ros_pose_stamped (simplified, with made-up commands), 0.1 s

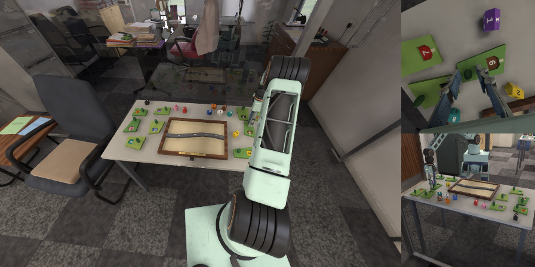R 588 -276 766, 0 0 -100, -95 31 0, 38. Base. Camera -4 126 1412, 63 -8 -77, -12 -99 0
pose: {position: {x: 0.5882, y: -0.2761, z: 0.7663}, orientation: {x: -0.588, y: 0.809, z: -0.003, w: 0.000}}
gripper: {position: 0.0378}
base: {forward: 0.0000, left: 0.0000, turn_left: 0.000}

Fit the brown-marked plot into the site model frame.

pose: {position: {x: 0.5883, y: -0.2761, z: 0.7673}, orientation: {x: -0.588, y: 0.809, z: -0.003, w: 0.000}}
gripper: {position: 0.0098}
